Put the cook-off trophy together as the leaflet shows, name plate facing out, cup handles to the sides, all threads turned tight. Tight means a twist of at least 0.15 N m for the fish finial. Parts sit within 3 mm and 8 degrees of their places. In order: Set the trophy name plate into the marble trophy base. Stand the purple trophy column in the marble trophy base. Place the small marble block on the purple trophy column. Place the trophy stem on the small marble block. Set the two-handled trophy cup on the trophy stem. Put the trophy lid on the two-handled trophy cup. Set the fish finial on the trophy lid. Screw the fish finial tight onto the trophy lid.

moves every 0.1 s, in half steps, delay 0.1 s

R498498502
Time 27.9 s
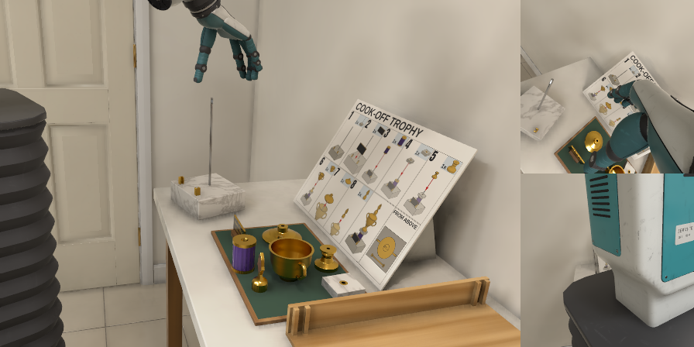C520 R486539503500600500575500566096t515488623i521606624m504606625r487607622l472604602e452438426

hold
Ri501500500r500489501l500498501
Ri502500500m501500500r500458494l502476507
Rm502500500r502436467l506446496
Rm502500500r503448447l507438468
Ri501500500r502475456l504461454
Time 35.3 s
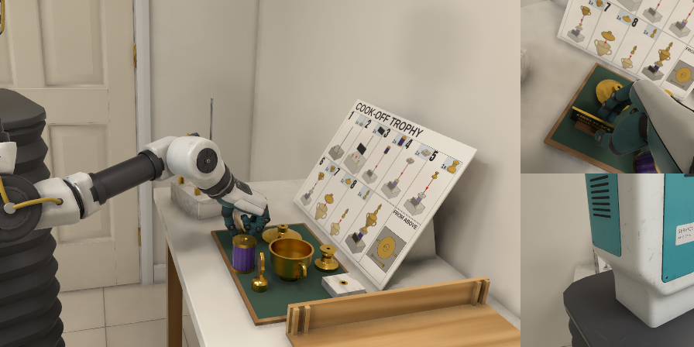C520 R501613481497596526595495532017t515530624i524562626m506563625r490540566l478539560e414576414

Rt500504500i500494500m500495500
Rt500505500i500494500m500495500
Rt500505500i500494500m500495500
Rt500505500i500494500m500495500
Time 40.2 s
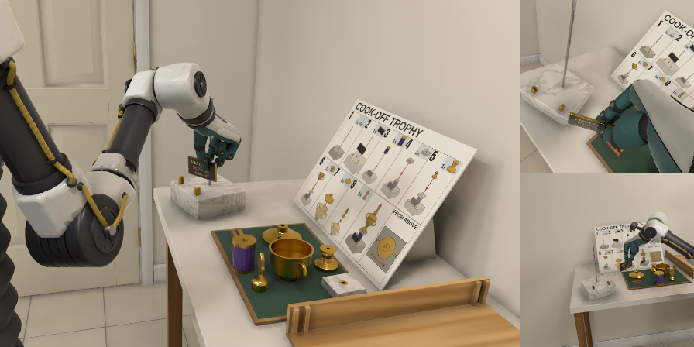C520 R480583493485597522570495571000t515537625i523550626m506553624r490543556l478542551e447576399

B474475538
B476478534
B479481531
B482484527
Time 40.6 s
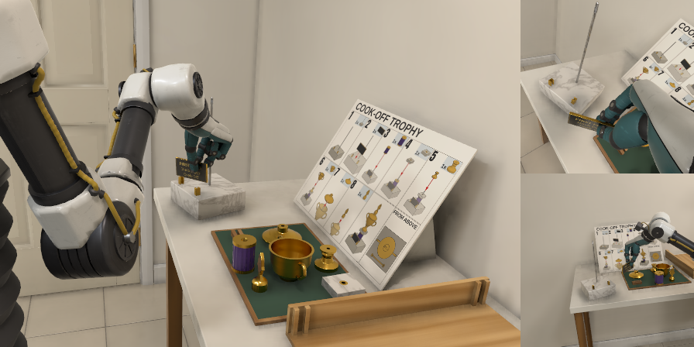C520 R476583491483596520561495579000t515537625i523550626m506553624r490543556l478542551e454576393

B485486522
B489489516
B492493512
B495496507
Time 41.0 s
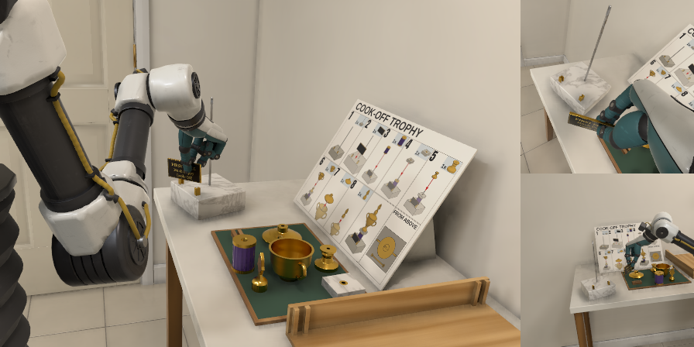C520 R473582489481596519555495583000t515537625i523551626m506553624r490543556l478542551e458576391

hold
hold
Rt503512496i500499499
hold
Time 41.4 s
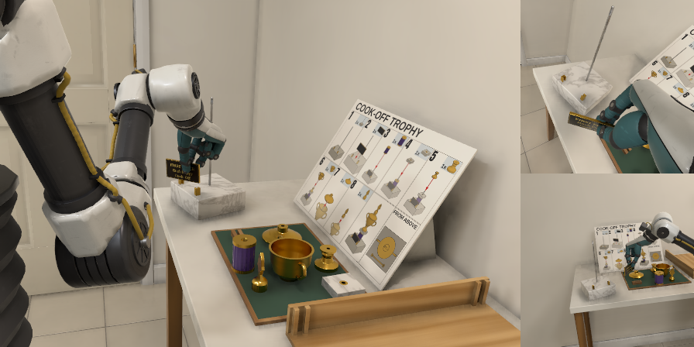C520 R472583489481597518554495584000t515537625i523551626m506553624r490543556l478542551e459576390

hold
hold
hold
hold
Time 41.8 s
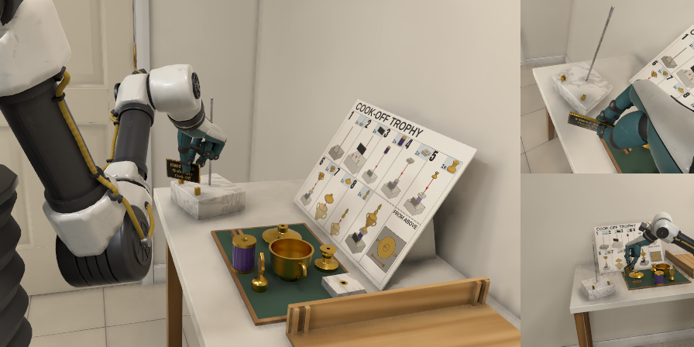C520 R472583489481596518554495584000t515537625i524551626m506553625r490543556l478542551e459576390

R489498522500508500500
R477500546500516500500
R466504572500526500500
R460510587500530500500
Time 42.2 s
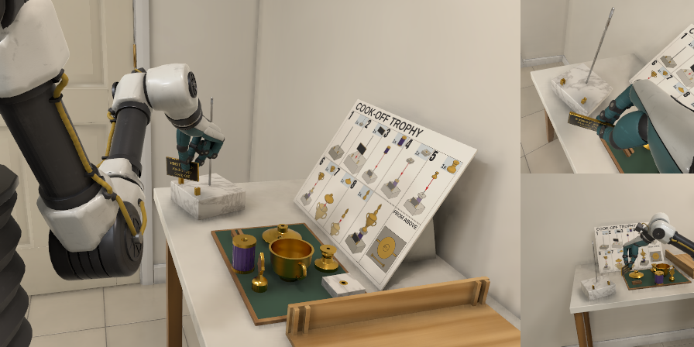C520 R471583494482596519559495581000t515537625i524551626m506553625r490543556l478542551e454576395

R457518591500532498500
R461524586500530498500
R469526567502524498500
R481522549502516498500
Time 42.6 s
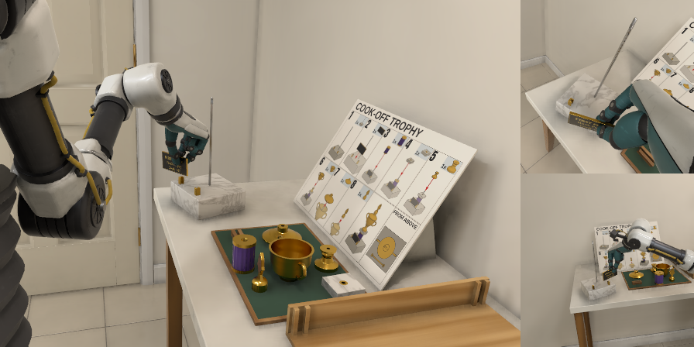C520 R463587511486597522574495567000t515537625i524551626m506553625r490543556l478542551e438570410

R490514525
hold
hold
hold
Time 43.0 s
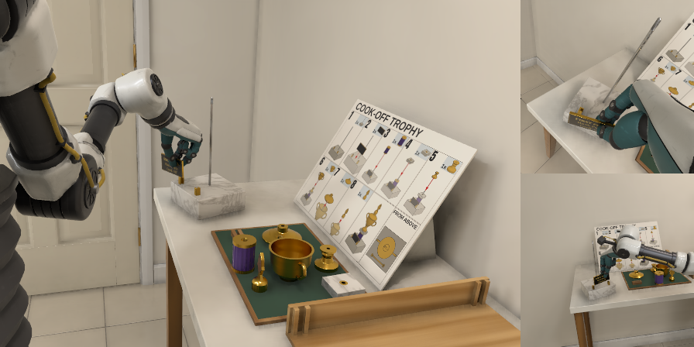C520 R461591518488597523578495562000t515537625i524551626m506553625r490543556l478542551e435566414

hold
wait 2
R499496496500502500500
hold
hold
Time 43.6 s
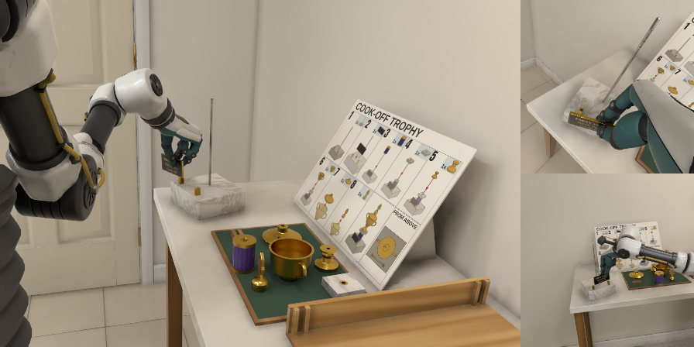C520 R461591518488596524579495561000t515537625i524551626m506553625r490543556l478542551e435566414

hold
R511500505498506500500
R524504511494514501500
R533506518492518500500
R533508518492518498500
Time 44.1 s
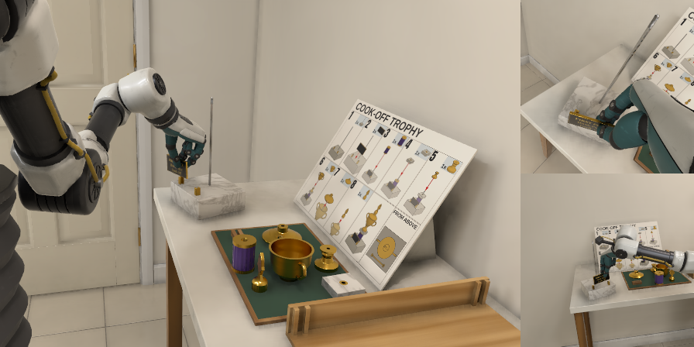C520 R464592519489597522582496556000t515537625i524551626m506553625r490543556l478542551e436565416

R528512512494514499500
R517514506496510499500
R508508502498506500500
hold
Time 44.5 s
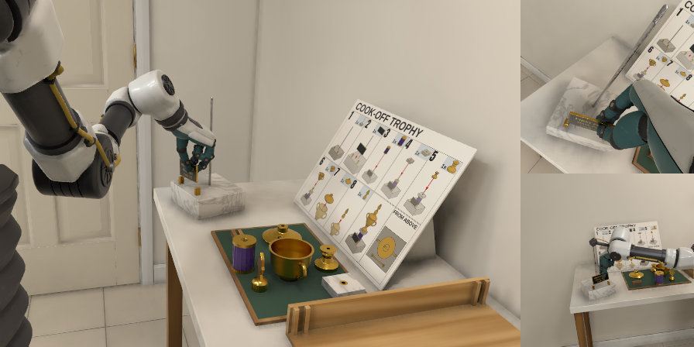C520 R470595522492598518587498549000t515537625i524551626m506553625r490543556l478542551e439561421

hold
hold
R498498498502498500500
R498502500506498501500
R498504498506498501500
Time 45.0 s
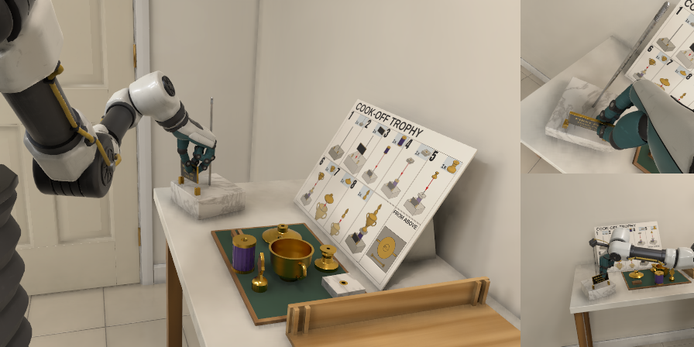C520 R470595522491598519587498549000t515537625i524551626m506553625r490543556l478542551e439561422

R498504498504498501500
R498504500
R496502501
R496500501
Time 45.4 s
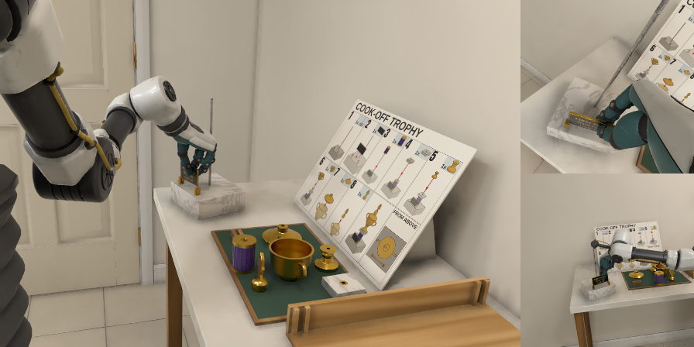C520 R470597522491597521587497550000t515537625i524551626m506553625r490543556l478542551e440562420

R496498501
R496500499
R496500499
R496502499
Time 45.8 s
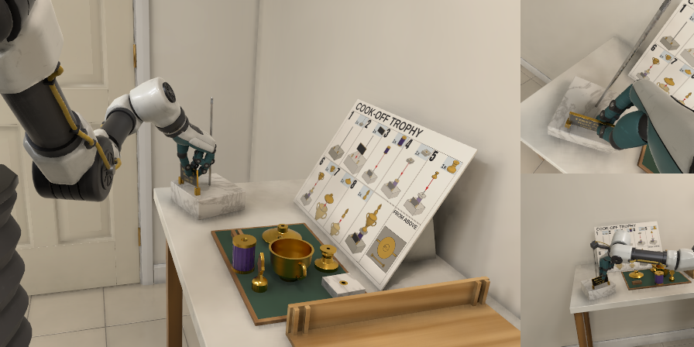C520 R469597523491597521587497550000t515537625i524551626m506553624r490543556l478542551e440562421

R496506499502500502500t504512495i500499499
R498508500503500503500
R498510498505500503500
R499510496505500503500
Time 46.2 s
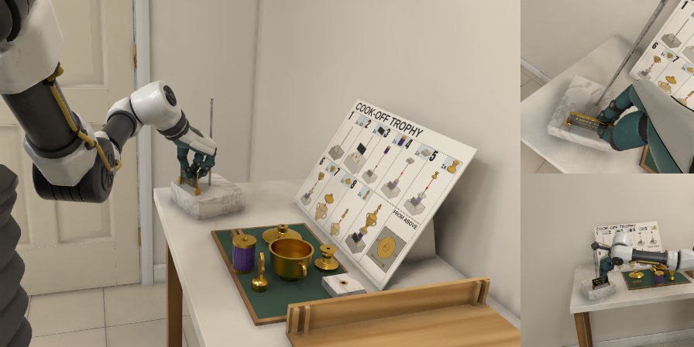C520 R470599522490597523587498550000t514537624i524551626m506553624r490543556l478542551e440562420

R499510496507500506500
R499510496507500506500
R499508496507500506500
hold
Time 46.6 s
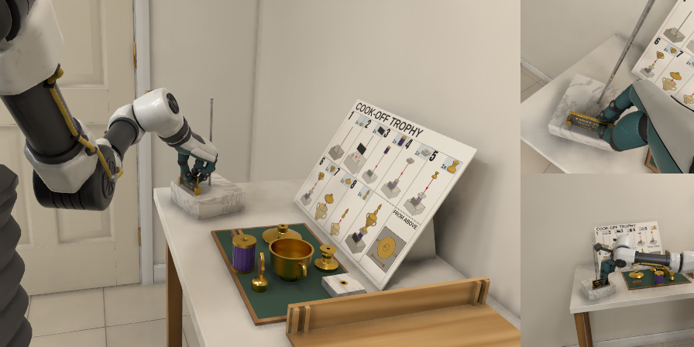C520 R470601522486595527587499550000t515537624i524551626m506553624r490543556l478542551e441564418

hold
Rt504511497i500502500
Rt502505499i500499500m500498499
Rt500499500i500501500m500501500
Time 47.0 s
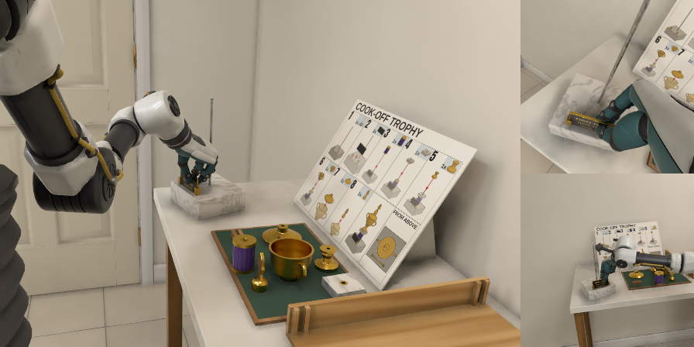C520 R470602522485595528587499550000t515537624i524551626m506553624r490543556l478542551e441565417

Rt500498500i500502501m500502500
Rt500496500i500504501m500504500
Rt500489500i500517500m500512501r500499502l501499502
Rt500476500i500531498m500523501r501497504l500499503
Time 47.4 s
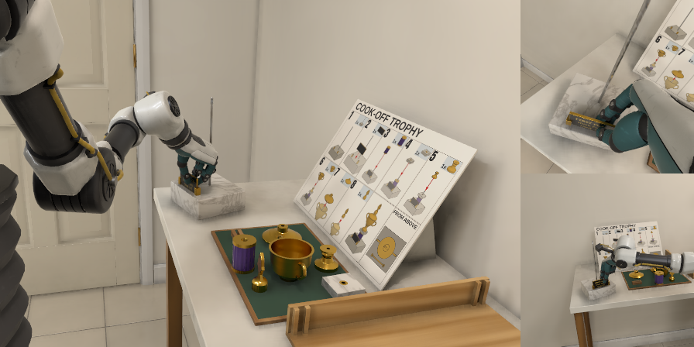C520 R470602522485595528587499550005t515534624i524553626m506556624r490543556l478542551e441565417

R498496498t500479500i500527498m500523501r500498506l501498505
Rt500487500r500499503l500499503
Ri500505500r500500502l500500503
Rr500500502l501499503
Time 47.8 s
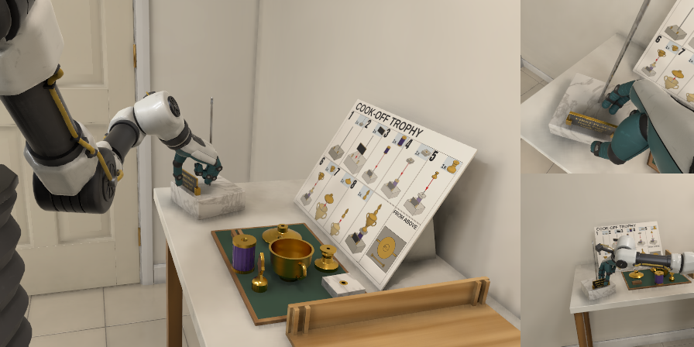C520 R470602522485595528587499550053t515512624i524582625m506580626r490540562l478540556e441565417

hold
Rr500500502l501499503
Rr500500502
Rr500500502l500500501
R497480497r500500502
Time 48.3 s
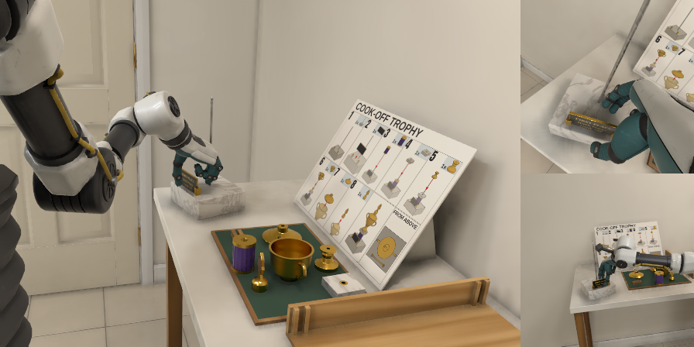C520 R470602522485595528587499550054t515512624i524582625m506581626r490540565l479539560e441565417

R495458495
R485440484502496500500
R475436466500492500500
R486452454500482500500
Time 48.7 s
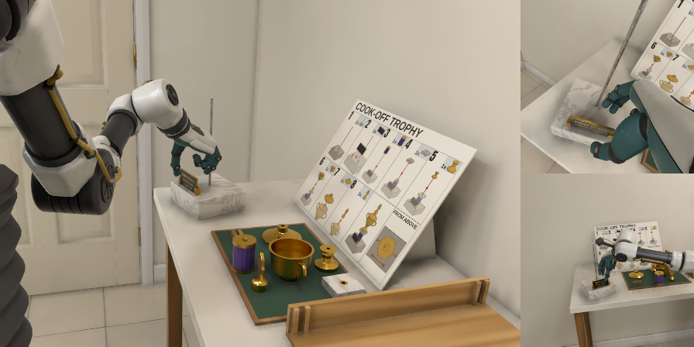C520 R468594520485595528586499551054t515512624i524582625m506581626r490540566l479539560e441565416

R513476452500470502500
R535494452502460502500
R543500454502458502500
R541500456502458502500
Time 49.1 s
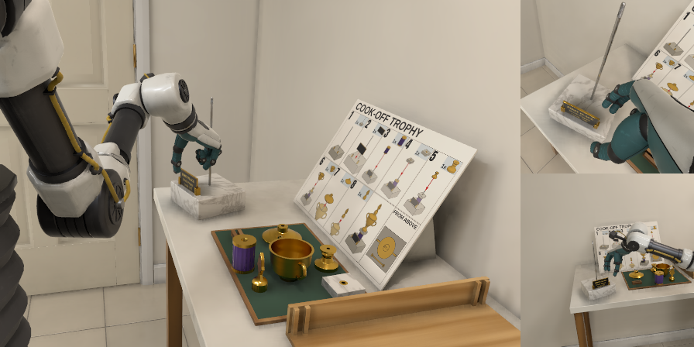C520 R471590511478594525574499568054t515512624i524582625m506581626r490540566l479539560e446570408

R538498457502458502500
R538498457502458502500
R538498457502458502500
R538498457500458502500
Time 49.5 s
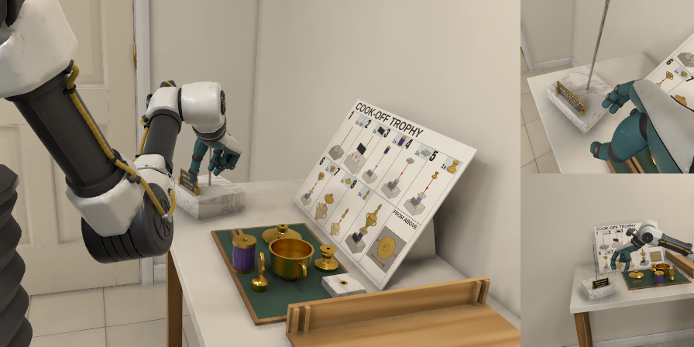C520 R479591502471594518551499586054t515512624i524582625m506581626r490540566l479539560e464572398

R538498457499458504500
R540498458499460504500
R540498458501460504500
R538496457502458502500
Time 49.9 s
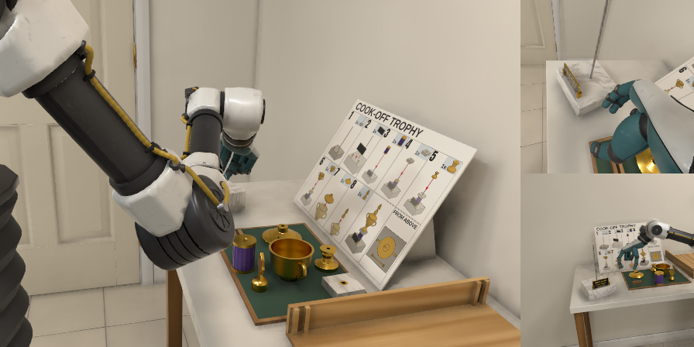C520 R487591494466594509525500597054t515512624i524582625m506581626r490540566l479539560e484566389

R539496455500458502500
R539498453499458504500
R539498453499460504500
R539496451499460504500
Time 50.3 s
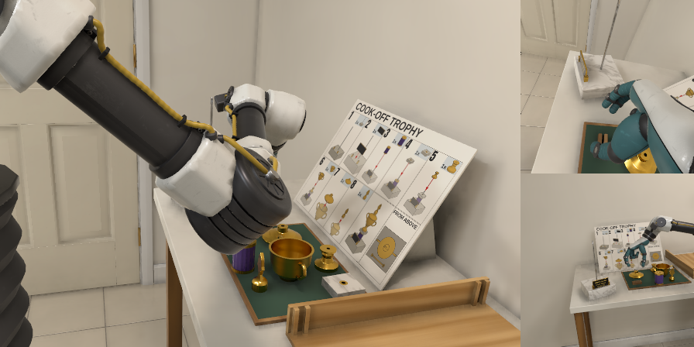C520 R495591485463593498496500600054t515512624i524582625m506581626r490540566l479539560e500555383

R537496451499460504500
R536494451499458504500
R536494449500458502500
R536494449500458502500
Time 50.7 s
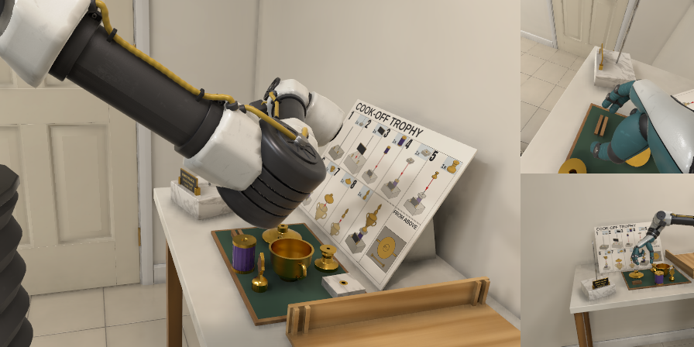C520 R503591474463592487468500595054t515512624i524582625m506581626r490540566l479539560e508545381

R534494448500460502500
R529494453499464504500
R523494462500472502500
R513496476500482502500
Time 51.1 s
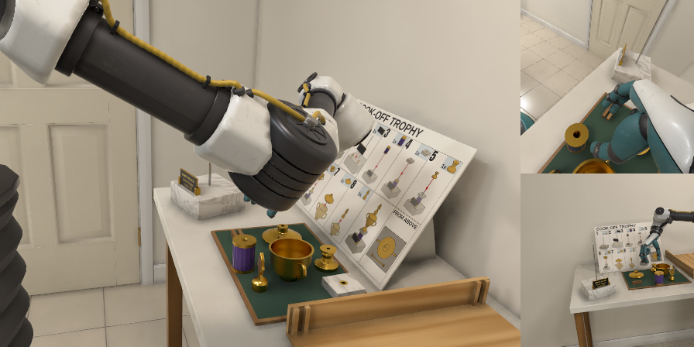C520 R510591464466592478445499583054t515512624i524582625m506581626r490540566l479539560e511540383

R505496489
hold
hold
R489508494498510498500
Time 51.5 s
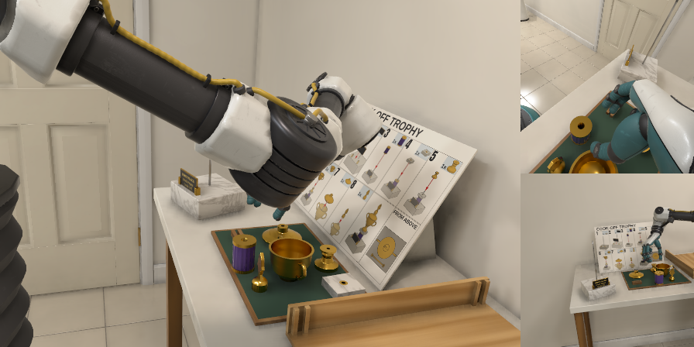C520 R511591462467591476440499580054t515512624i524582625m506581626r490540566l479539560e511540384

R482522488498518498500
R478532481498526498500
R474538480500528500500
R470548479500522500500
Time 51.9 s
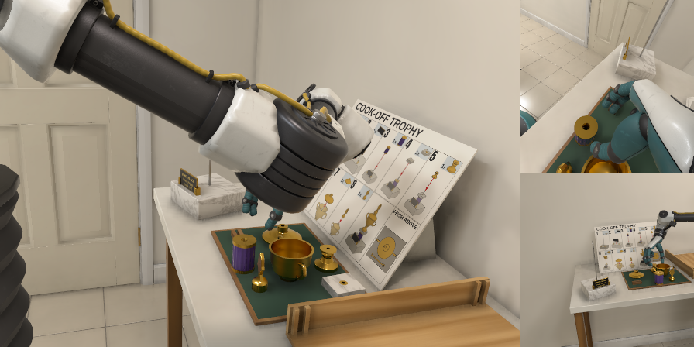C520 R508596460465592480451501587054t515512624i524582625m506581626r490540566l479539560e513538377

R469556483500512500500
R474552488
R479540493
R489520495
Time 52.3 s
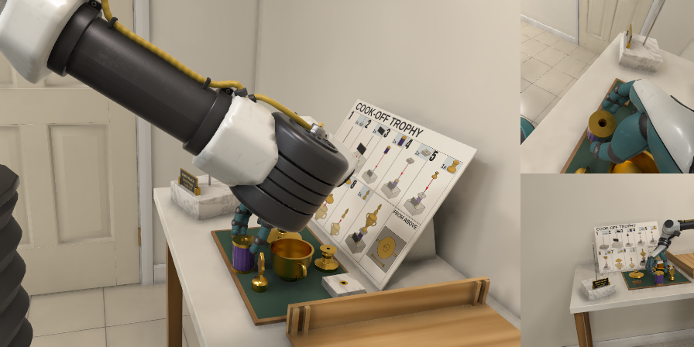C520 R503606457464591482458501591054t515512624i524582625m506581626r490540566l479539560e512541371

hold
hold
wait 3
R498496502
hold
